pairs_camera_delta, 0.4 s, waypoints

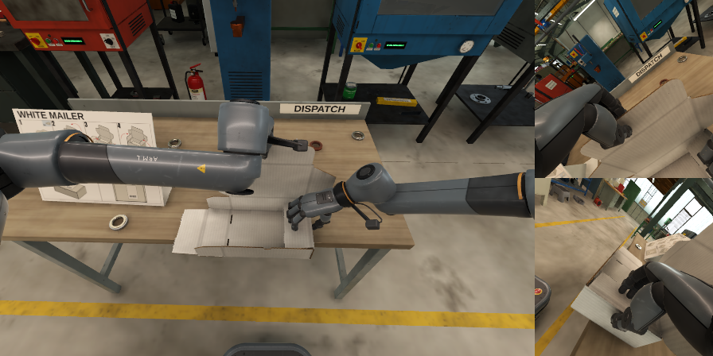R 108 133 658, -16 63 76, -99 -11 -11, 39, tips 17 21 123, 26 75 125, 6 77 124, -15 79 121. L -7 -64 561, 2 51 86, -7 86 -51, 0, tips 17 -38 122, 24 -52 123, 6 -52 123, -13 -51 121. Base. Head 0 50. Camera 1463, 0 -64 -77

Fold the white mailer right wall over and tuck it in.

R: position x=+5 y=+14 z=+16 rotation rx=+0.2 ry=+7.9 rz=-6.6 grip=-1 thumb thumb_x=-1 thumb_y=+0 thumb_z=+0 index index_x=+0 index_y=-2 index_z=-1 middle middle_x=+0 middle_y=+0 middle_z=+0 ring ring_x=+1 ring_y=-7 ring_z=+0 | L: position x=+1 y=+0 z=+0 rotation rx=+0.0 ry=-0.1 rz=-0.1 thumb thumb_x=+4 thumb_y=-23 thumb_z=-10 index index_x=-1 index_y=+13 index_z=-6 middle middle_x=+0 middle_y=+6 middle_z=-3 ring ring_x=+1 ring_y=+5 ring_z=-2 | base forward=+0 left=+0 turn_left=+0.0
